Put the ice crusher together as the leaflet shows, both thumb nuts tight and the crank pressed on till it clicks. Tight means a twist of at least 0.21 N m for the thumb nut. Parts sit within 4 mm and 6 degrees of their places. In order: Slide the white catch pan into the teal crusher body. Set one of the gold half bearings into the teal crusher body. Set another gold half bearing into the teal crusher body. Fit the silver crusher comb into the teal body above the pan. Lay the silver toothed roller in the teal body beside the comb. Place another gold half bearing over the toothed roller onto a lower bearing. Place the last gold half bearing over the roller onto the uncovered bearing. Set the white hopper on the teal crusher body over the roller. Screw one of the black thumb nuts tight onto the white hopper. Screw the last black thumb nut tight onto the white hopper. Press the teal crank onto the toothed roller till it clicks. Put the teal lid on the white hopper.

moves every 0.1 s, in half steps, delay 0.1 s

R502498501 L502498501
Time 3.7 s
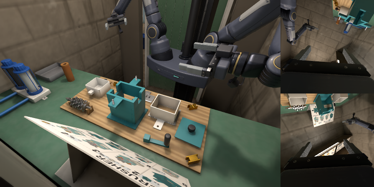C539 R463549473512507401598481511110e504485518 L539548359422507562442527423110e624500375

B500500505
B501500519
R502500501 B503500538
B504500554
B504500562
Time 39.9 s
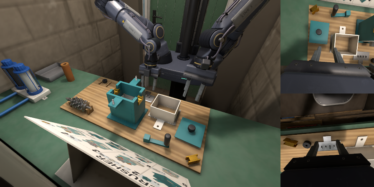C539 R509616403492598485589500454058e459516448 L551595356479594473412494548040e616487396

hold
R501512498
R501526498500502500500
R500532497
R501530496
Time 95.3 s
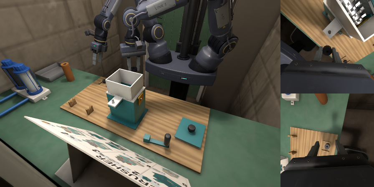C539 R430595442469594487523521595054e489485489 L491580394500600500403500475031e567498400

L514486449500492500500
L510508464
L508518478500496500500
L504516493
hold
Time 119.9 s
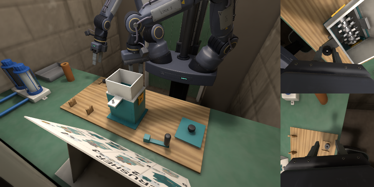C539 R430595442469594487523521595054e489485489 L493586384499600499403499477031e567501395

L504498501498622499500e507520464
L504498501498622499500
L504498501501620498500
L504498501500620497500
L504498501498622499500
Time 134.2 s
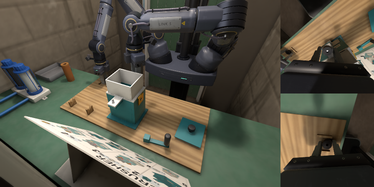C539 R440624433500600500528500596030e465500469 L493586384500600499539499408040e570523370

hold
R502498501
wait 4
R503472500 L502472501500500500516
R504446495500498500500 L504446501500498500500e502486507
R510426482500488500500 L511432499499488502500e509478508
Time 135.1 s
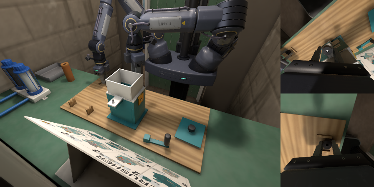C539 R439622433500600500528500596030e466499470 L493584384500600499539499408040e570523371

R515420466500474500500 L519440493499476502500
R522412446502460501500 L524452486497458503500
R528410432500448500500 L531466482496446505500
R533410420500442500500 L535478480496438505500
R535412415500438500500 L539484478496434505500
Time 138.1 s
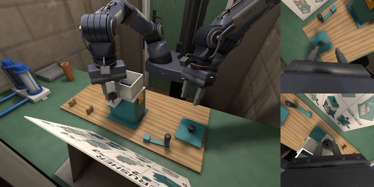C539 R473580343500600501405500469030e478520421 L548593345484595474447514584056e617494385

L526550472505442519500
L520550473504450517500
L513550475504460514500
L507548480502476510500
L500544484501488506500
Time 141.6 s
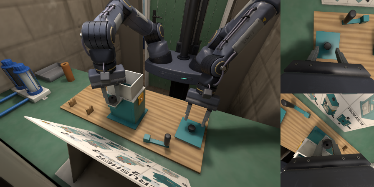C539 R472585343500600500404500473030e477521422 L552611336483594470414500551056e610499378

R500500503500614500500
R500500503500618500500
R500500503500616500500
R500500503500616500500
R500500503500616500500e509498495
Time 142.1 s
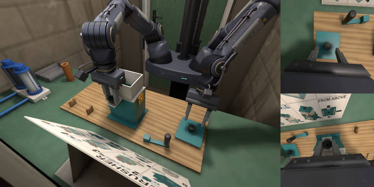C539 R472585343500600500419500558030e479518421 L552611336483594470414500551056e611499378

R500500503500614500500
R500500503500614500500
R500500503500618500500
R500500503500616500500
R500500503500614500500
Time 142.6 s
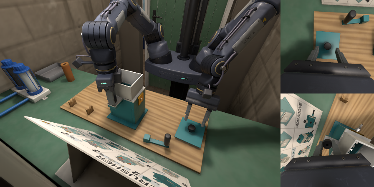C539 R472585343500600500510500600030e483516421 L552611336483594470414500551056e611499378

R500500503500616500500
R500500503500616500500e511500493
R500498503500614500500
R500498503500608500500 L500498503
R500498503500570500500
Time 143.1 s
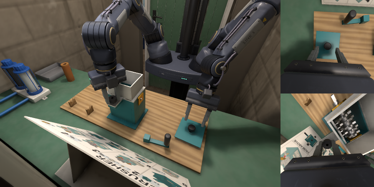C539 R472585343500600500591500542030e487514420 L552611336483594470414500551056e611499378

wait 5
R499498504
hold
hold
R499498504500500500510
R499498504500500500507
hold
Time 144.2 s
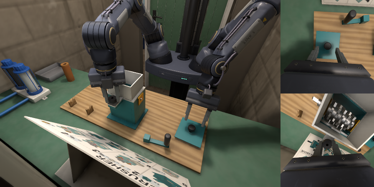C539 R472585343500600500599500513030e488514420 L552611336483594470414500551056e611499378

hold
hold
hold
hold
hold
R502500501500474500500
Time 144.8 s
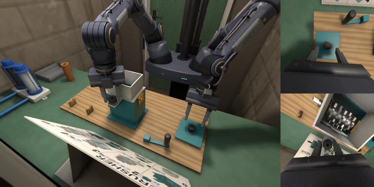C539 R472585344500600500599500513037e488514420 L552611336483594470414500551056e611499378

R502500501500428500500
R500500503500392500500
R500498503500380500500
R500498503500376500500
R502498501500378500500e477514502
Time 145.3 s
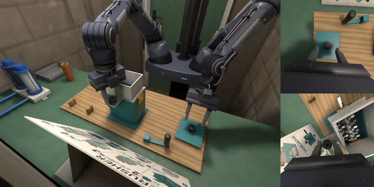C539 R472585343500600500570500571037e486515420 L552611336483594470414500551056e611499378

R500500503500378500500
R500500503500376500500
R500498503500376500500
R502498501500378500500
R500498503500380500500
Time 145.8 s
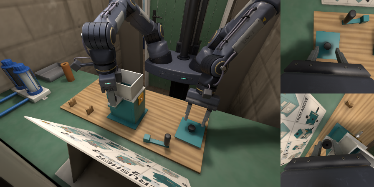C539 R472585343500600500459500591037e480517421 L552611336483594470414500551056e611499378

R500498503500378500500
R500498503500376500500e483518499
R500500503500376500500
R500500503500378500500
R502498501500378500500
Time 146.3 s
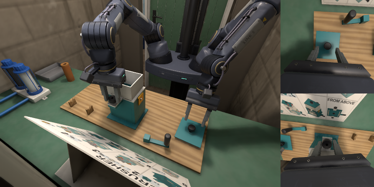C539 R472585343500600500401500516037e477520422 L552611336483594470414500551056e611499378

R502498501500378500500
R500498503500376500500
R500498503499378502500e486516501
R500500503499378502500
R500500503500376500500
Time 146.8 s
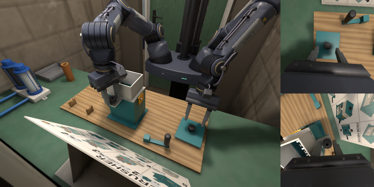C539 R472585343500600500449500414037e474523422 L552611336483594470414500551056e611499378

R503498503500374500500
R502498501500376500500
R500500503500378500500
R500500503500378500500
R500498503500376500500e488518498
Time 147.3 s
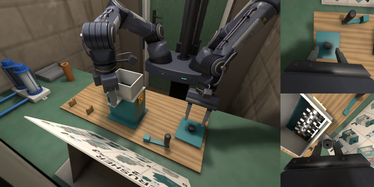C539 R472585343500600500544500410037e472525422 L552611336483594470414500551056e611499378

R502498501500402500500
R499500502498450499500
hold
hold
R503498503
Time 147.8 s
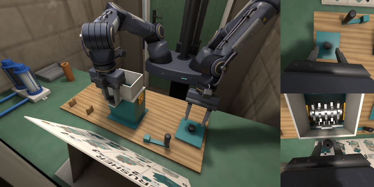C539 R472585343501600500590499457037e470528422 L552611336483594470414500551056e611499378

R503498503500502500490
hold
hold
hold
hold
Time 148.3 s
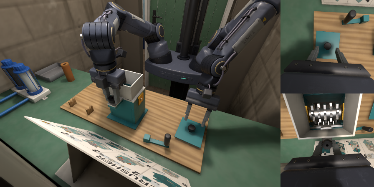C539 R472585343501600500590499456031e470528422 L552611336483594470414500551056e611499378

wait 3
R499498502500526500500
R500498503502572501500
R500498503502608501500
R502498504500624500500
R502498504500626500500e508492499
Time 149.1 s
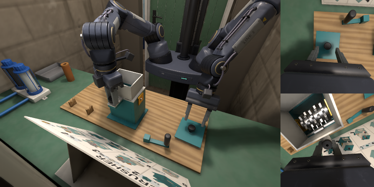C539 R472585343501600500554499416031e471526422 L552611336483594470414500551056e611499378

R502498504502624501500
R502498504502624501500
R503498505500624500500
R503498505501622498500
R505498504501626498500e511496493
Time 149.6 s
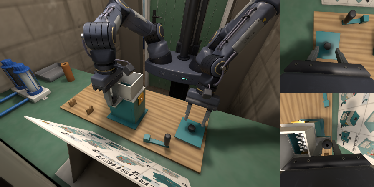C539 R472585343500600499448499414031e474523422 L552611336483594470414500551056e611499378

R505498504501624498500
R505498504501626498500
R506498502501626498500
R506498502501622498500
R506498502501624498500e512498492
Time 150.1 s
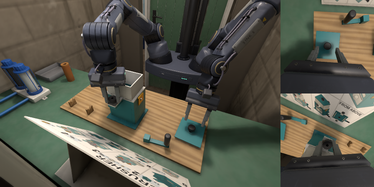C539 R472585343500600500400500508031e477520422 L552611336483594470414500551056e611499378

R504498501500624497500
R504498501500626497500
R504498501498624499500
R504498501498624499500
R503498500498624499500
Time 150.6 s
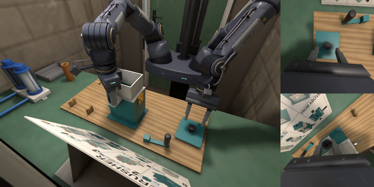C539 R472585343500600500474500596031e482517421 L552611336483594470414500551056e611499378

R503498500498622499500e512498492
R503498500498622499500
R503498500498626499500
R501498498500626500500
R500498500500624500500
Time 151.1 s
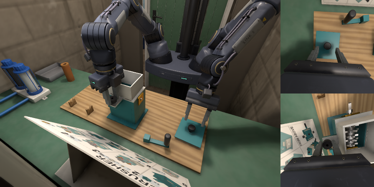C539 R472585343500600500566500575031e485516420 L552611336483594470414500551056e611499378

R500498500499624502500e514496496
R500498500499596502500
R500498500497550500500
R500498500499514502500
hold
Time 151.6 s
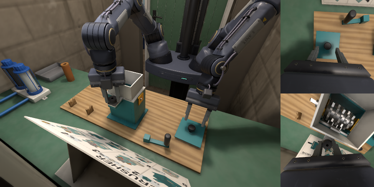C539 R472585344500600500600500507031e488514419 L552611336483594470414500551056e611499378

hold
R500498500497498500510
R500498500497498500506
hold
hold
hold
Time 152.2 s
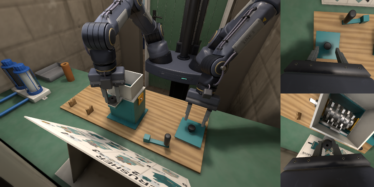C539 R472585343500600500600500507038e488514420 L552611336483594470414500551056e611499378

R500498503500500500500
R500498503
hold
R502500501500472500500
R502498501500426500500
R500498503500392500500
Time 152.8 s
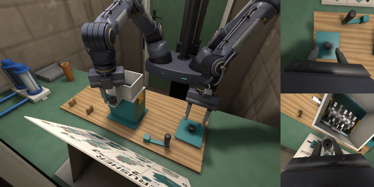C539 R472585343500600500598500520037e488514419 L552611336483594470414500551056e611499378

R499498502500380500500
R499498502500380500500
R502498501499378502500
R502498501499378502500e480514502
R500498503500378500500
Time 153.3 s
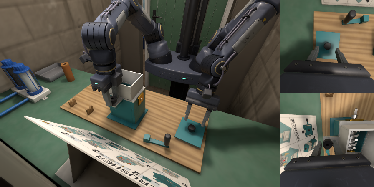C539 R472585343500600500530500595037e484516420 L552611336483594470414500551056e611499378

R500500503500380500500
R500498503500380500500
R502498501500376500500
R500498503500378500500
R500500503500380500500
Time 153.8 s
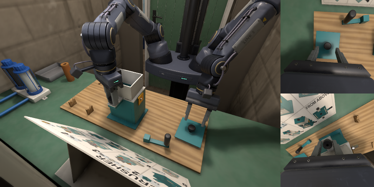C539 R472585343500600500429500571037e480518421 L552611336483594470414500551056e611499378

R500498503500378500500
R502500501500376500500e483518499
R502498501500378500500
R500500503500378500500
R500498503499378502500
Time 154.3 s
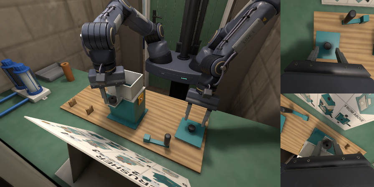C539 R472585343500600500404500471037e476521421 L552611336483594470414500551056e611499378

R500498503499378502500
R500498503500380500500
R500500503500378500500e488520495
R502500501500378500500
R502498501500376500500
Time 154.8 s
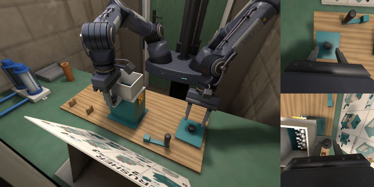C539 R472585343500600500481500402037e474524422 L552611336483594470414500551056e611499378

R502498501500378500500
R500498503500378500500
R500498503500380500500
R500498503498404499500e490514499
R502500501498450499500
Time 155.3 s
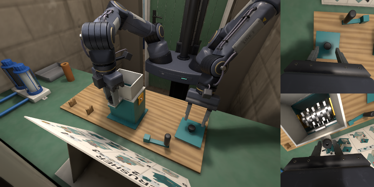C539 R472585343500600500578500437037e472527421 L552611336483594470414500551056e611499378

hold
hold
hold
R500498503499500502490
hold
R500498503500500500500
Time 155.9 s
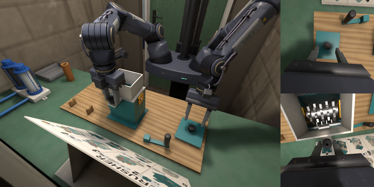C539 R472585343500600500585500447037e471528422 L552611336483594470414500551056e611499378

hold
hold
hold
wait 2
R500498503500526500500
R500498503500572500500
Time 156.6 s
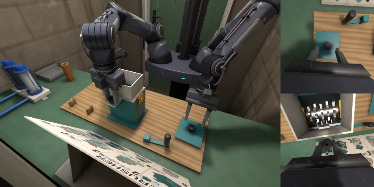C539 R472585343500600500581500442031e471527422 L552611336483594470414500551056e611499378

R500498503500606500500
R500498503500616500500
R502498504500622500500e505496497
R502498504500620500500
R502498504500620500500
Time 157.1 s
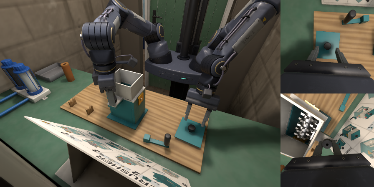C539 R472585343500600500505500400031e473525422 L552611336483594470414500551056e611499378

R502498504500622500500
R502498504500620500500
R503498503500620500500
R503498503500620500500
R503498503500620500500e508496496
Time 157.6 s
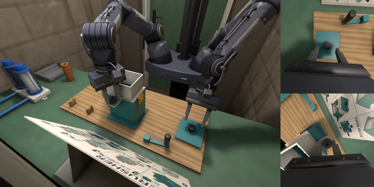C539 R472585344500600500415500448031e475522422 L552611336483594470414500551056e611499378

R503498503500622500500
R503498503498622499500
R503498503498618499500
R502498501500622500500
R503498500501620498500
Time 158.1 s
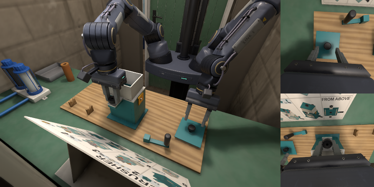C539 R472585344500600500414500551031e478519422 L552611336483594470414500551056e611499378

R503498500500620500500
R503498500500620500500e512498495
R502498501500620500500
R500498500500620500500
R500498500500622500500
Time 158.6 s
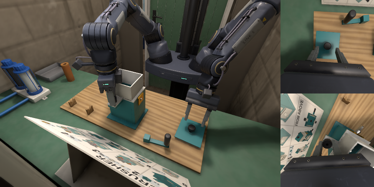C539 R472585343500600500514500599031e483516420 L552611336483594470414500551056e611499378

R500498500500620500500
R500498500500618500500
R500498500500620500500
R499498502500620500500e512500495
R499498502500592500500
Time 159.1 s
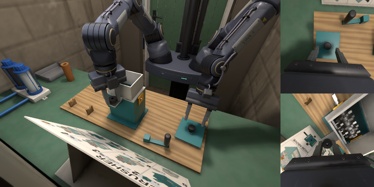C539 R472585343500600500589500545031e487515419 L552611336483594470414500551056e611499378

R500498503500550500500
R500498503500514500500
hold
hold
R502498501500500500510
R502498501500500500506
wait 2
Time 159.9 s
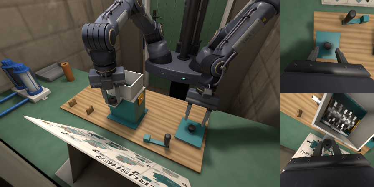C539 R472585343500600500599500514031e488515419 L552611336483594470414500551056e611499378

hold
hold
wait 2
R500498503500474500500
R499498504500428500500
R499500504500392500500
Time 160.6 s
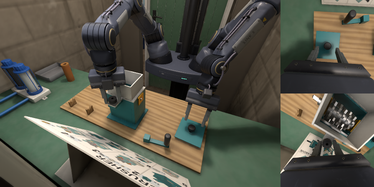C539 R472585343500600500597500526037e487515419 L552611336483594470414500551056e611499378

R500500503500380500500
R500498503500380500500
R500498503498380499500e478510505
R501498506498378499500
R499498504500380500500
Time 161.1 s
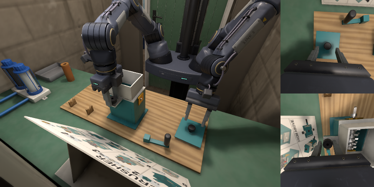C539 R472585343500600500534500594037e484516420 L552611336483594470414500551056e611499378

R500498503499380502500
R502500501500378500500
R500500503500376500500e482518500
R500500503500380500500
R500498503500378500500
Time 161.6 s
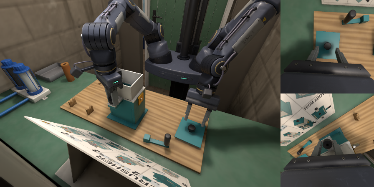C539 R472585343500600500433500574037e480518421 L552611336483594470414500551056e611499378

R503498503500376500500
R502500501500380500500
R500500503499380502500
R500498503499380502500e484516500
R500498503500378500500
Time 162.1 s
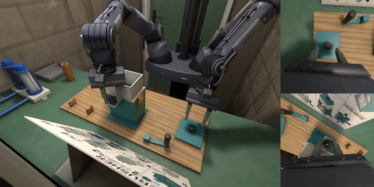C539 R472586343500600500403500475037e477521422 L552611336483594470414500551056e611499378

R500500503500378500500
R500498503500380500500
R503498503500380500500
R502500501500380500500
R502500501500378500500
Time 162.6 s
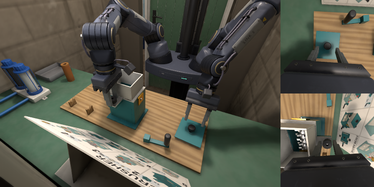C539 R472585343500600500477500403037e474524422 L552611336483594470414500551056e611499378

R500498503500378500500e488520498
R500498503498378499500
R500498503498378499500
R502498501499404502500
R502498501499450502500
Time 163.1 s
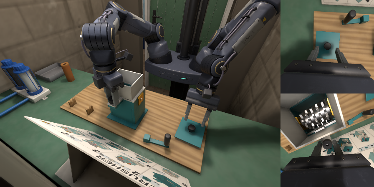C539 R472585343501600500575500434037e471527422 L552611336483594470414500551056e611499378

hold
hold
hold
R500498503500500500490
hold
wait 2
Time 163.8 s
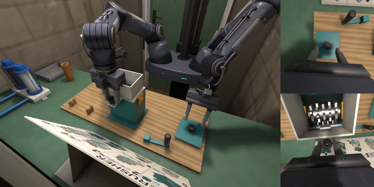C539 R472585343500600500588500452036e471527422 L552611336483594470414500551056e611499378

hold
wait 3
R502500501500526500500
R502500501500574500500
R502500501500608500500
R502500501500622500500e508496496
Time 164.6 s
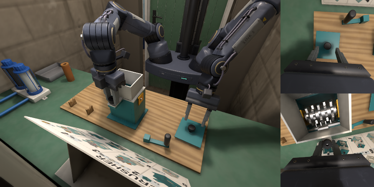C539 R472585343500600500568500426030e472526422 L552611336483594470414500551056e611499378

R502500501500622500500
R500500503500622500500
R499500502500620500500 L502498501
R499500502500622500500
R499500502500622500500e508496496
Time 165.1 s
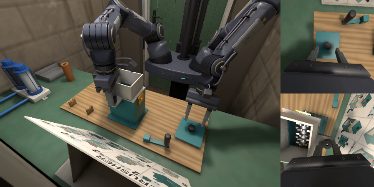C539 R472585343500600500477500403030e474524422 L552611336483594470414500551056e611499378

R499500502500622500500
R499500502500622500500
R499500502500620500500
R499500502500624500500
R499500502500624500500
